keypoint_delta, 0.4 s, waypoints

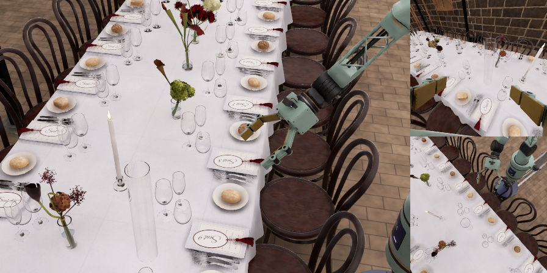R 172 1077 1171, -74 59 -33, -30 15 94, 176. Base. Camera 1574, 1 65 76, 100 -1 0

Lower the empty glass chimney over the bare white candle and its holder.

R368588503511496491479479491
